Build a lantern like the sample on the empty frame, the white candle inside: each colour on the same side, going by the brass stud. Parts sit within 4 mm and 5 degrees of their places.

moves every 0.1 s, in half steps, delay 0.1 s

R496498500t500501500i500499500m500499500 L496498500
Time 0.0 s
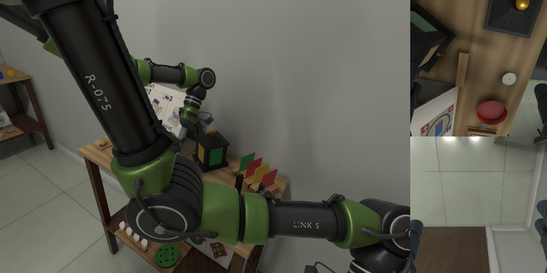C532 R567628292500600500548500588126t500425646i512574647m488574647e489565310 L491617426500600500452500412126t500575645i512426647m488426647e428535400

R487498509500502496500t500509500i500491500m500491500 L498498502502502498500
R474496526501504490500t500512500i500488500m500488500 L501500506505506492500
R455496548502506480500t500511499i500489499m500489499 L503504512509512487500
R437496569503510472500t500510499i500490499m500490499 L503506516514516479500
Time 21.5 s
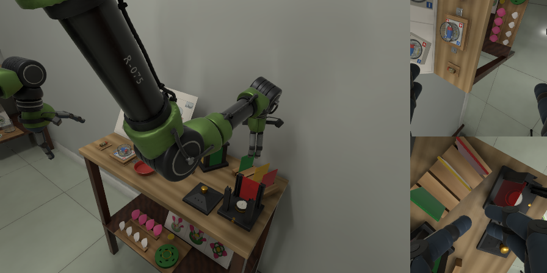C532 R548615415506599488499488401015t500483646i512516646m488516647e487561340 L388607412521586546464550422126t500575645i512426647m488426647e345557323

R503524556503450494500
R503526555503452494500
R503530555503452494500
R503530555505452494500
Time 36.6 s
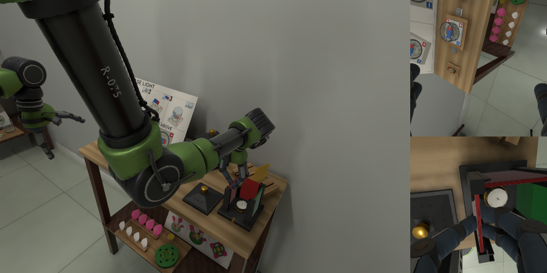C532 R531632392510599492582487445000t500492645i512508646m488507646e478566327 L388607412521586546464550422126t500575645i512426647m488426647e346557323

Rt500509496i500492496m500491496
R498494498t500503499i500497499m500497499
R498492498t500499500i500501500m500501500
R498488498t500498500i500502500m500502500
R498484498t500497500i500503500m500503500
R500478500t500496500i500504500m500504500
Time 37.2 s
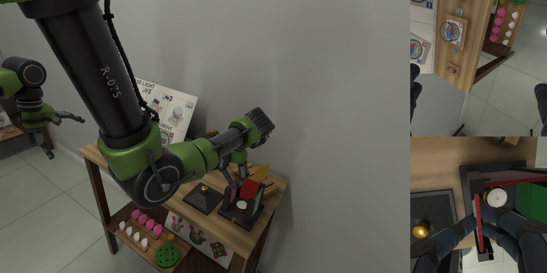C532 R531630392511599492582487445003t500489645i512510647m488509647e478566327 L388607412521586546464550422126t500575645i512426647m488426647e346557323

R502464500t500494500i500506500m500506500
R508450505500502500500
R524448520500510500500
R547456538502520500500
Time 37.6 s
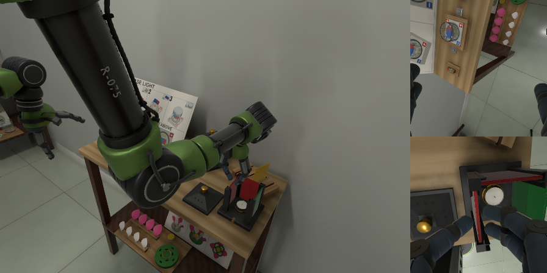C532 R531626393511599492582487445013t500484645i512515647m488514647e478566327 L388607412521586546464550422126t500575645i512426647m488426647e346557323

R569474559502528502500
R584492570502534502500
R593506577502536502500
R593514577502536500500
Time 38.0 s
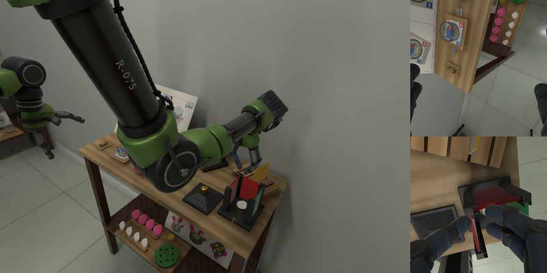C532 R541621401509599492574488434016t500483645i512516647m488516647e487562335 L388607412521586546464550422126t500575645i512426647m488426647e346557323

R586516570504532500500
R573516561504528498500
R554514545504522498500
R537512532502516498500
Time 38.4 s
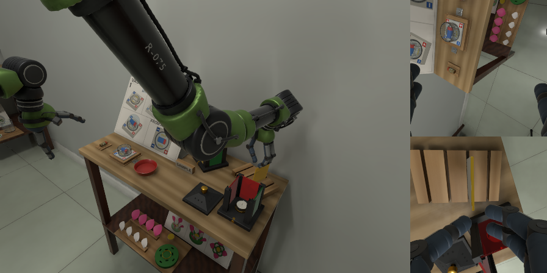C532 R557624415506599491558490420016t500483645i512516647m488516647e502551348 L388607412521586546464550422126t500575645i512426647m488426647e345557323

R520506518
hold
hold
hold
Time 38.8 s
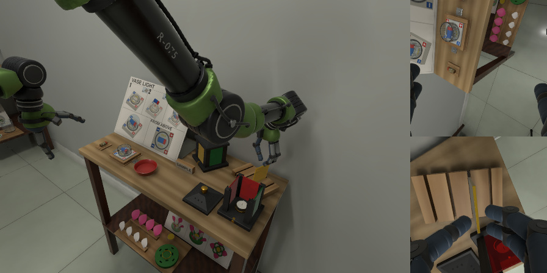C532 R561625418506599491554490416016t500483645i512516647m488516647e505548351 L388607412521586546464550422126t500575645i512426647m488426647e345557323

R498498498
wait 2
R498514500
R498528500
R498538500
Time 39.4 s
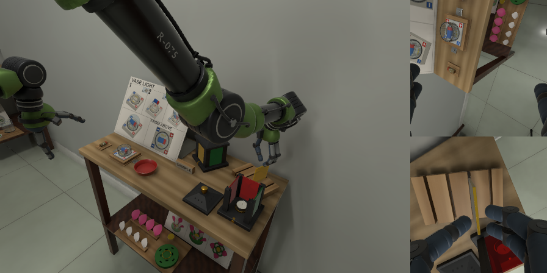C532 R561626418506599492554490417016t500483645i512516647m488516647e505548351 L388607412521586546464550422126t500575645i512426647m488426647e345557323

R498538500t500504500i500496500m500496500
R498532500i500495500m500495500
R496524498t500504500i500495500m500495500
R498512498t500504500i500495500m500495500
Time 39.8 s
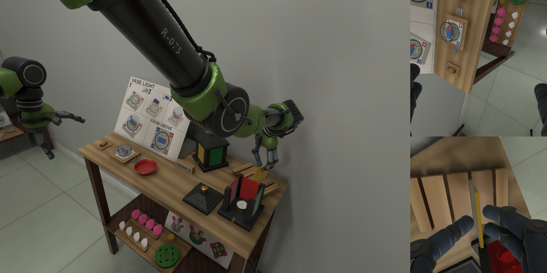C532 R561633418506599491554490417008t500487645i512512647m488512647e508545353 L388607412521586546464550422126t500575645i512426647m488426647e345557323

Rt500504500i500495500m500495500
Rt500504500i500495500m500494500
Rt500502500i500495500
Rt500505498i500496498m500496498
Rt500511495i500493496m500493496
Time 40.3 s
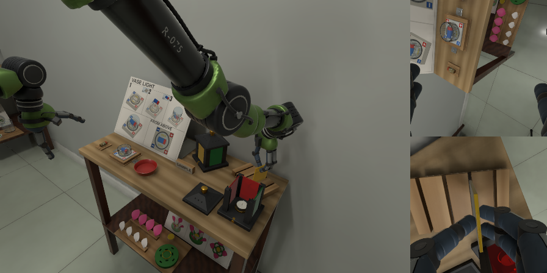C532 R561634418506599492554490417001t500489646i512508647m488507648e508545353 L388607412521586546464550422126t500575645i512426647m488426647e345557323

R498492498t500515492i500490494m500490494
R498478500
R498456498i500489495m500489495
R496434498500502500500t500513494m500488495
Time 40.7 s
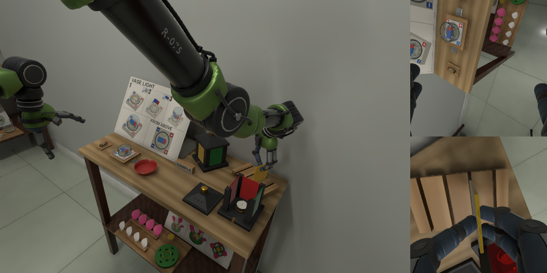C532 R561631418506599492554490417000t500491644i512507646m488507646e507547352 L388607412521586546464550422126t500575645i512426647m488426647e345557323

R493410489500508502500
R484392476500518502500
R475390462498530504500
R468402451498538504500
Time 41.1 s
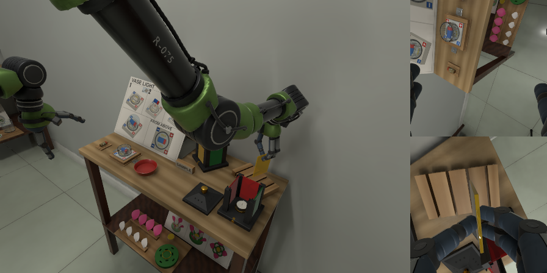C532 R559615415504600491547490412000t500491644i512507646m488507646e501553347 L388607412521586546464550422126t500575645i512426647m488426647e345557323

R463422442496544504500
R461438440497546506500
R462452438497548506500
R463462440497548506500
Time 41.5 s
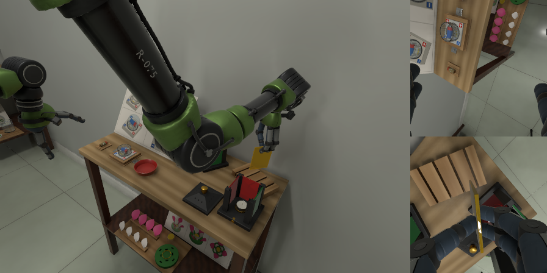C532 R554605407500599490526490404000t500491644i512507646m488507646e495558340 L388607412521586546464550422126t500575645i512426647m488426647e345557323

R461470440497548506500
R461476440497548506500
R462480438498548504500
R464484438500548504500
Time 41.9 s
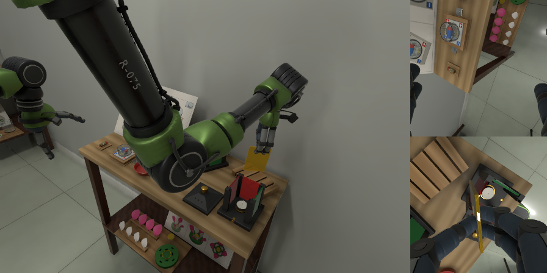C532 R548600397494599489499489401000t500491644i512507646m488507646e488563333 L388607412521586546464550422126t500575645i512426647m488426647e345557323

R464490438500548504500
R463494440499548506500
R462500438499546506500
R461504440499546506500
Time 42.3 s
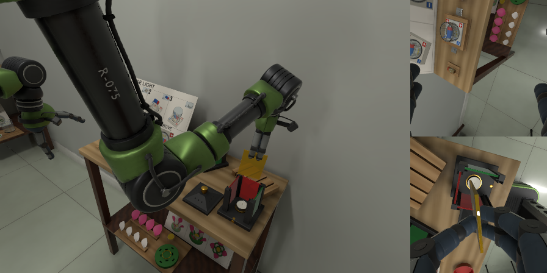C532 R542598387488599492472489405000t500491644i512507646m488507646e479566325 L388607412521586546464550422126t500575645i512426647m488426647e346557323

R463512442502544504500
R469520449502540504500
R475524462500530502500
R486522477500518502500
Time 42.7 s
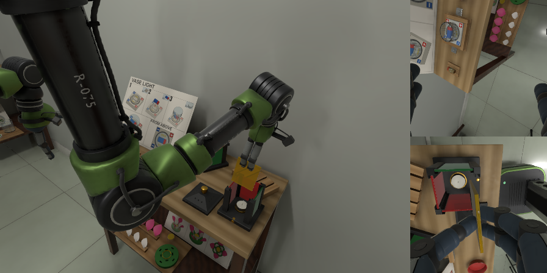C532 R536602377484599496448488416000t500491644i512507646m488507646e468568316 L388607412521586546464550422126t500575645i512426647m488426647e346557323

R493516489
hold
hold
R498500498
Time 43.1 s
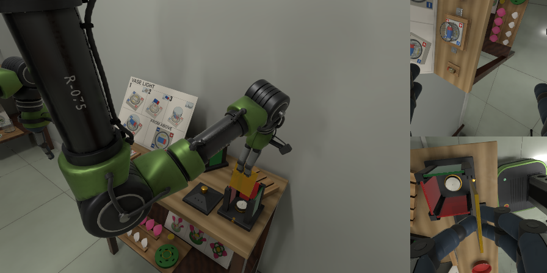C532 R535604376483598497445488417000t500491644i512507646m488507646e467569315 L388607412521586546464550422126t500575645i512426647m488426647e346557323

hold
hold
R500508498500500502500
R500516496500498504500
R507518495
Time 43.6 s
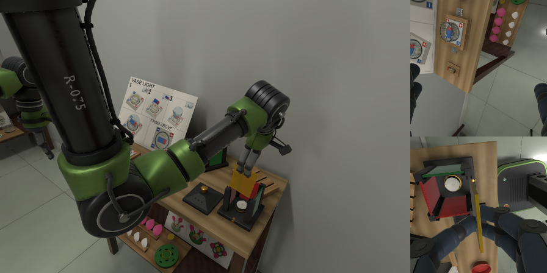C532 R535605376482598497445487417000t500491644i512507646m488507646e467569315 L388607412521586546464550422126t500575645i512426647m488426647e346557323

R509516493
R507514495500500498500
R498516498498500496500
R490526503495500491500
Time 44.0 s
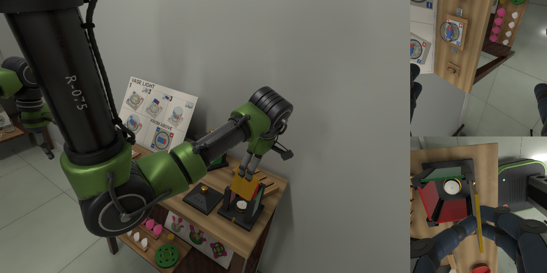C532 R536608375482598496446487417000t500491644i512507646m488507646e467568315 L388607412521586546464550422126t500575645i512426647m488426647e346557323

R483540508491500487500
R483558510491500485500
R485570509491500485500
R490580503
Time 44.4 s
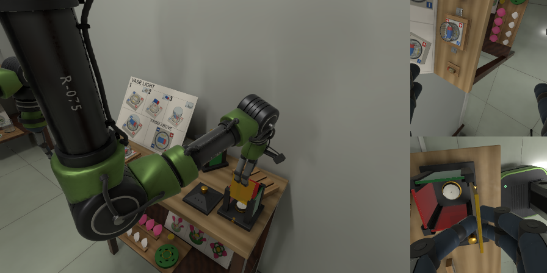C532 R534617377489599491445487418000t500491644i512507646m488507646e464569313 L388607412521586546464550422126t500575645i512426647m488426647e346557323

R496578502
R498566500
R498550498
R498534498
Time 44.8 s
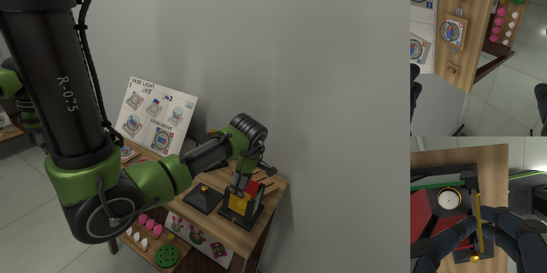C532 R534628377491599490444487418000t500491644i512507646m488507646e463569312 L388607412521586546464550422126t500575645i512426647m488426647e346557323

R498522498
R498512498
hold
hold
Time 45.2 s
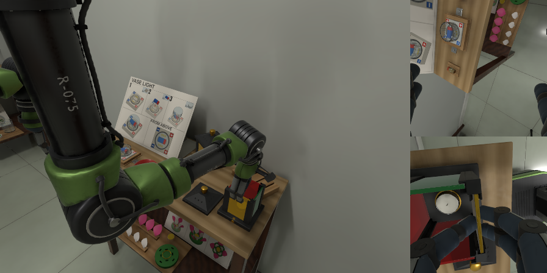C532 R534631377491599490444487418000t500491644i512507646m488507646e463569312 L388607412521586546464550422126t500575645i512426647m488426647e346557323

hold
Rt500510496i500492497m500491496
R498496498t500503499i500497499m500497499
R498492498t500499500i500501500m500501500
R498488498t500498500i500502500m500502500
R498482500t500497500i500503500m500503500
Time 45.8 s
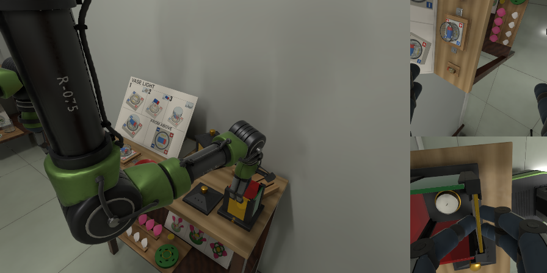C532 R534631377491599490444487418003t500489645i512508646m488508647e463569312 L388607412521586546464550422126t500575645i512426647m488426647e346557323

R498476500t500497500i500504500m500504500
R491464505500496500500t500495500i500506500m500507500
R481454514502490498500m500505500
R457456532504478496500t500489500i500512500m500512500
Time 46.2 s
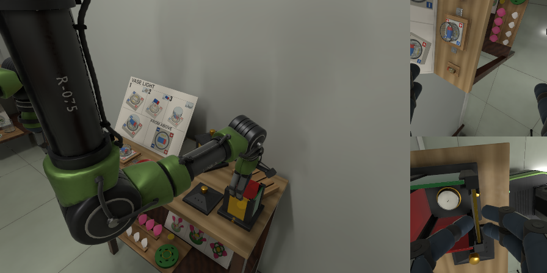C532 R532626378492599490446487417013t500484645i512514646m488514647e462569312 L388607412521586546464550422126t500575645i512426647m488426647e346557323

R435466550507466495500t500489500i500512500m500512500
R420482563509456495500
R413494568511454495500
R413512568513454495500
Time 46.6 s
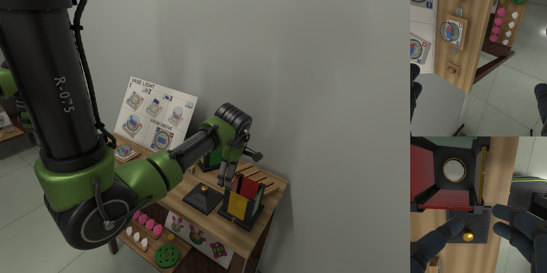C532 R523622386496600493462492408034t500474645i512524646m488525647e461569310 L388607412521586546464550422126t500575645i512426647m488426647e346557323

R416528566512454497500
R431544556510462497500
R448554541508472499500
R468552525506484501500
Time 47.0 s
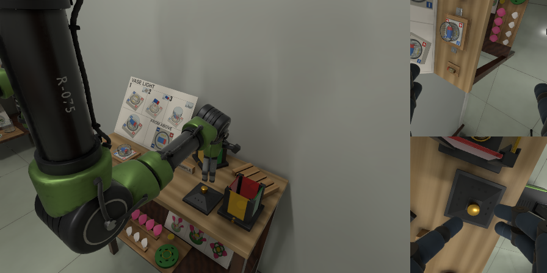C532 R510627396500600498486498401035t500473645i512526646m488526647e460569308 L388607412521586546464550422126t500575645i512426647m488426647e345557323

R483544512504492500500
R494528503502496500500
hold
hold
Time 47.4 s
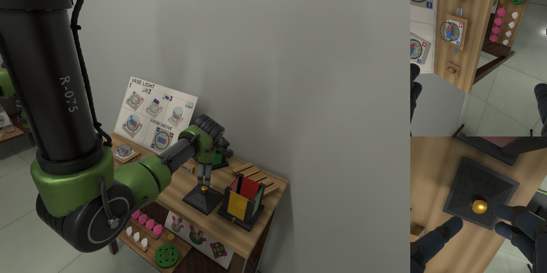C532 R507634399500600500492500400035t500473645i512526646m488526647e460569308 L388607412521586546464550422126t500575645i512426647m488426647e346557323

hold
hold
R498520500
R498540500
R500552500
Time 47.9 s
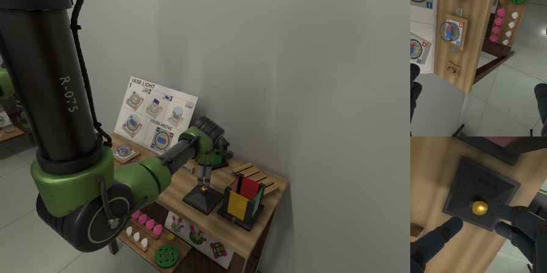C532 R507637399500600500492500400036t500473645i512526646m488526647e460569309 L388607412521586546464550422126t500575645i512426647m488426647e346557323

R500550498t500504500i500496500m500496500
R500540498t500512500i500488500m500488500
R498528498
R498516498t500503499i500497499m500497499
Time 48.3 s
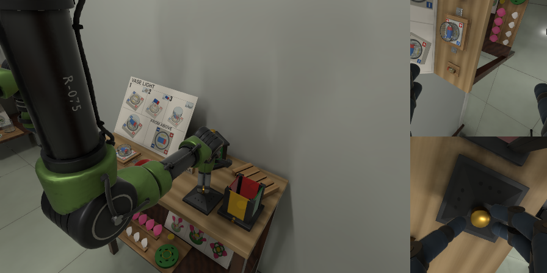C532 R507643399500600500492500400022t500480645i512519647m488519647e461569310 L388607412521586546464550422126t500575645i512426647m488426647e346557323

Rt500507497i500494498m500494498
Rt500512494i500490496m500491496
Rt500513495i500489497m500490497
Rt500510497i500491498m500493498
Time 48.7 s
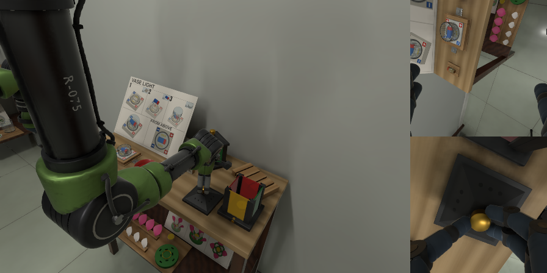C532 R507645399500600500492500400014t500484644i512516646m488514645e461569310 L388607412521586546464550422126t500575645i512426647m488426647e346557323

Rt500507498i500493498m500495498
R500490500
R500474500
R502444500
R502410498
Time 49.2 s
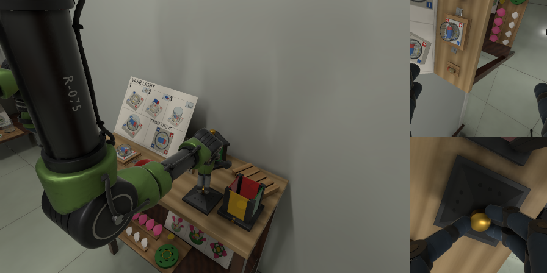C532 R507644399500600500492500400014t500484644i512516646m488514645e461569310 L388607412521586546464550422126t500575645i512426647m488426647e346557323

R506384497t500508497
R511366493t500510497i500492497m500493498
R521360490t500511496i500490496m500492497
R531360487t500512495
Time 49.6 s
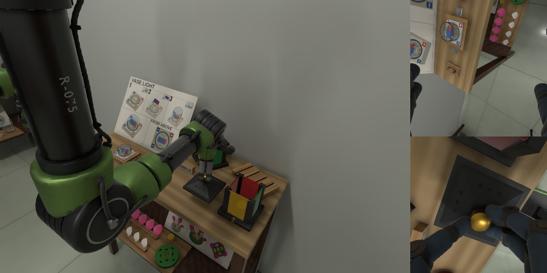C532 R508624398500600500492500400014t500484644i512516646m488514646e460569308 L388607412521586546464550422126t500575645i512426647m488426647e346557323

R548374480i500489496m500490497
R569398474
R590438466
R606482460
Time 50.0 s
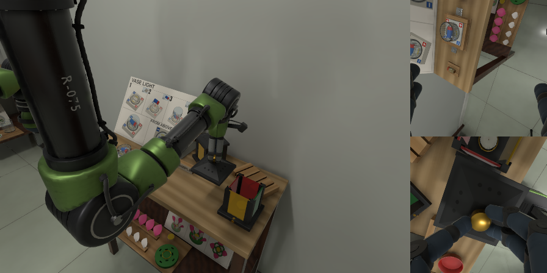C532 R515606396500600500492500400013t500485644i512516646m488514646e462569311 L388607412521586546464550422126t500575645i512426647m488426647e346557323

R608520458
R596544461
R575550469
R552544479
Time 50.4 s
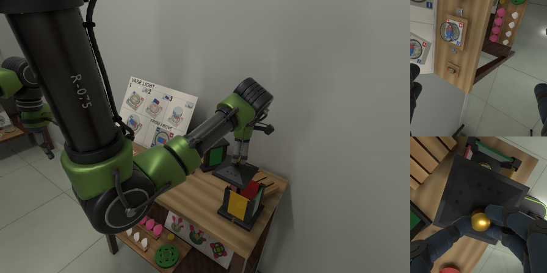C532 R534607389499600500492500400013t500485644i512516646m488514646e469568317 L388607412521586546464550422126t500575645i512426647m488426647e346557323

R533530487
hold
R504504496
hold
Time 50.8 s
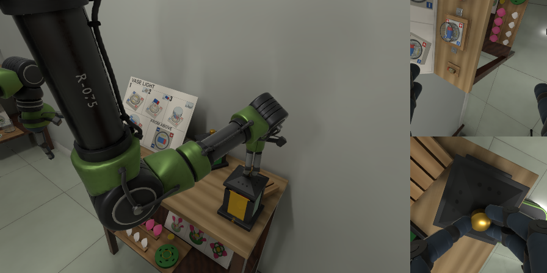C532 R540612387500600500492500400013t500485644i512516646m488514646e470568318 L388607412521586546464550422126t500575645i512426647m488426647e346557323

hold
hold
R496506498496500500500
R496516498494502499500
R496522498494502499500
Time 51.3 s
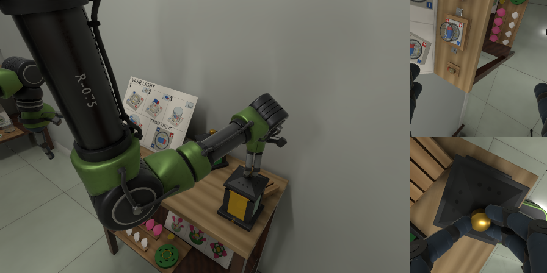C532 R540613387500600499492499400013t500485644i512516646m488514646e470568318 L388607412521586546464550422126t500575645i512426647m488426647e346557323

R496520498496502500500
R498516498
R498512498t500511496m500490495
hold
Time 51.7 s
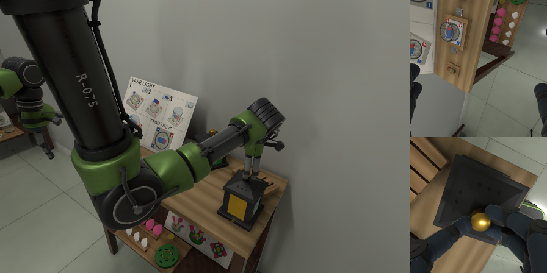C532 R539617386500600496491496401013t500485644i512516646m488514646e470568318 L388607412521586546464550422126t500575645i512426647m488426647e346557323

hold
hold
hold
R498498500t500506498i500494498m500495498
R498496500t500499500i500499500m500500501
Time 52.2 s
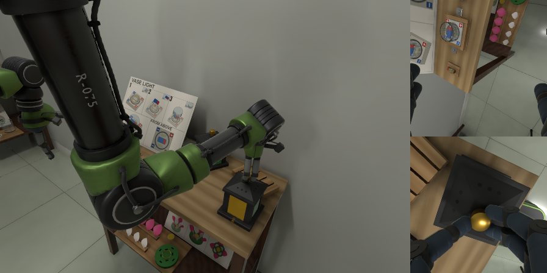C532 R540618386500600496491496401013t500484644i512516646m488514645e470568318 L388607412521586546464550422126t500575645i512426647m488426647e346557323

R498492500t500498500i500502500m500501500
R498488498t500498500i500503500m500502500
R498484498t500497500i500504500m500504500
R498476498t500495500i500505500m500507500
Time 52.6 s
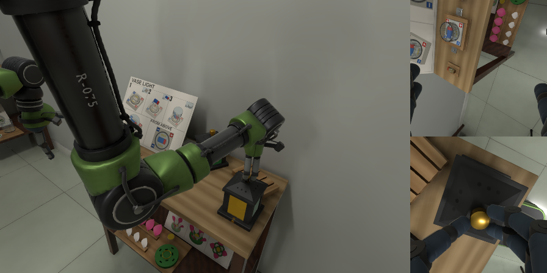C532 R539616386500600496491496401019t500481645i512519646m488516646e470568318 L388607412521586546464550422126t500575645i512426647m488426647e346557323

R496456498t500495500i500505500
R493434493t500496500m500505500
R480414480t500489501i500511500m500512501
R465406467t500487501i500512500m500513501
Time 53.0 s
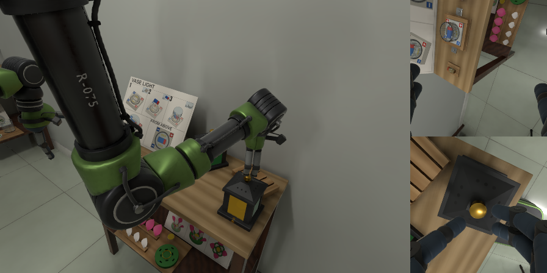C532 R538607386500600497491497401033t500474645i512525647m488525646e470568318 L388607412521586546464550422126t500575645i512426647m488426647e346557323

R454414456i500510500
R450432451m500506500
R456452458
R467470467t500499500
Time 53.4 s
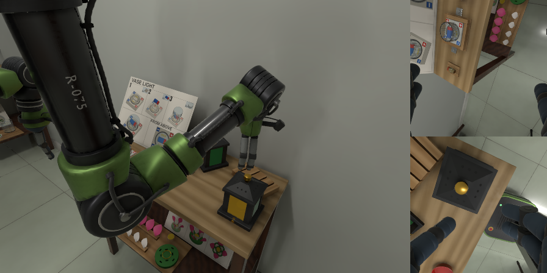C532 R531595378500600497490497401054t500464646i512535646m488535647e465569314 L388607412521586546464550422126t500575645i512426647m488426647e346557323

R480484480
hold
hold
hold
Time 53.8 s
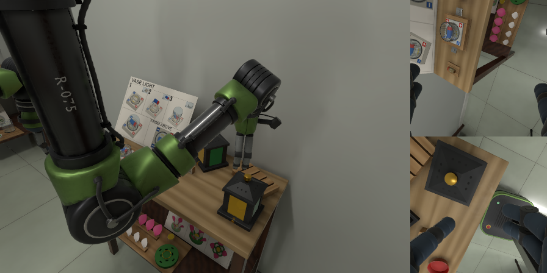C532 R529593376500600496491497401054t500464646i512535646m488535647e463569312 L388607412521586546464550422126t500575645i512426647m488426647e346557323

hold
hold
hold
hold
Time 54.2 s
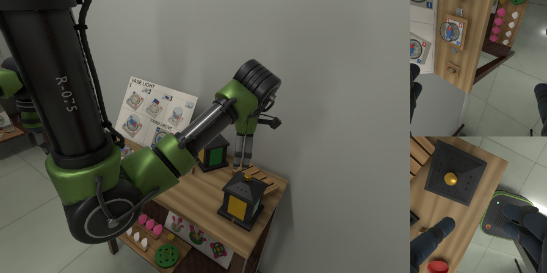C532 R529593376500600496491496401054t500464646i512535646m488535647e463569312 L388607412521586546464550422126t500575645i512426647m488426647e346557323

hold
hold
hold
hold
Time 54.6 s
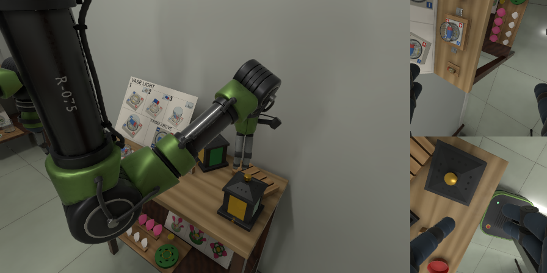C532 R529593376500600496491496401054t500464646i512535646m488535647e463569312 L388607412521586546464550422126t500575645i512426647m488426647e346557323

done
